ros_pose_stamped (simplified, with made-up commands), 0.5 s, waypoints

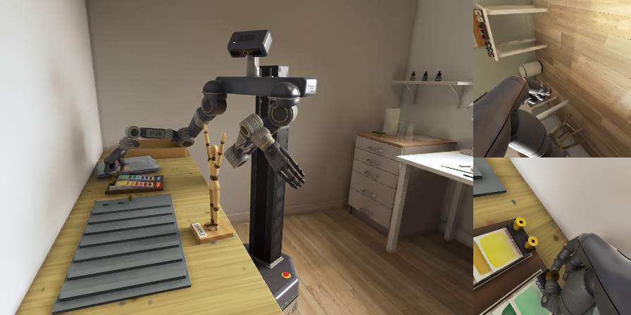R 503 -479 50, -1 0 -100, 100 -8 -1, 2, tips 17 35 106, 18 60 108, 7 43 66, -10 40 59, -21 41 53. L 199 342 186, -70 29 -65, -58 -76 29, 96, tips 15 12 123, 21 -106 124, 4 -106 125, -13 -107 122, -28 -104 102. Base. Camera 1057 882 533, -70 -66 -27, -69 72 1
right_pose: {position: {x: 0.5027, y: -0.4793, z: 0.0502}, orientation: {x: -0.735, y: -0.678, z: 0.004, w: 0.001}}
right_gripper: {position: 0.0021}
right_thumb: {thumb_x: 0.0171, thumb_y: 0.0346, thumb_z: 0.1057}
right_index: {index_x: 0.0183, index_y: 0.0601, index_z: 0.1076}
right_middle: {middle_x: 0.0065, middle_y: 0.0434, middle_z: 0.0663}
right_ring: {ring_x: -0.0099, ring_y: 0.0402, ring_z: 0.0587}
right_little: {little_x: -0.0210, little_y: 0.0405, little_z: 0.0533}
left_pose: {position: {x: 0.1987, y: 0.3415, z: 0.1857}, orientation: {x: 0.840, y: -0.346, z: -0.417, w: 0.000}}
left_gripper: {position: 0.0960}
left_thumb: {thumb_x: 0.0150, thumb_y: 0.0120, thumb_z: 0.1231}
left_index: {index_x: 0.0211, index_y: -0.1057, index_z: 0.1242}
left_middle: {middle_x: 0.0040, middle_y: -0.1062, middle_z: 0.1253}
left_ring: {ring_x: -0.0126, ring_y: -0.1069, ring_z: 0.1215}
left_little: {little_x: -0.0282, little_y: -0.1044, little_z: 0.1022}
base: {forward: 0.0000, left: 0.0000, turn_left: 0.000}

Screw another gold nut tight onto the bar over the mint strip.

right_pose: {position: {x: 0.5019, y: -0.4769, z: 0.0501}, orientation: {x: -0.974, y: -0.227, z: 0.003, w: 0.001}}
right_gripper: {position: 0.0000}
right_thumb: {thumb_x: 0.0180, thumb_y: 0.0395, thumb_z: 0.1036}
right_index: {index_x: 0.0191, index_y: 0.0551, index_z: 0.1055}
right_middle: {middle_x: 0.0065, middle_y: 0.0445, middle_z: 0.0633}
right_ring: {ring_x: -0.0104, ring_y: 0.0402, ring_z: 0.0572}
right_little: {little_x: -0.0213, little_y: 0.0414, little_z: 0.0516}
left_pose: {position: {x: 0.1992, y: 0.3416, z: 0.1855}, orientation: {x: 0.840, y: -0.346, z: -0.418, w: 0.001}}
base: {forward: 0.0002, left: 0.0004, turn_left: 0.000}
